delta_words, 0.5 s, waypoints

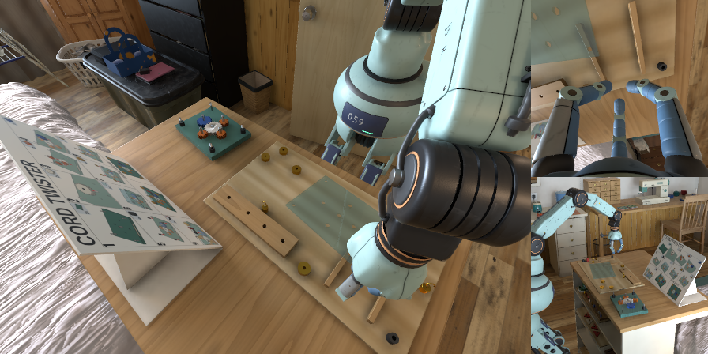R 149 409 112, 0 100 0, 2 0 -100, 25, tips 0 -21 146, 18 10 146, -18 10 147. Base. Camera 1306, -1 78 63, 100 2 0

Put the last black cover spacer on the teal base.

R right 58 down 26 near 68 ccw 1 open 1t500500500i500500500m500500500 B500500500
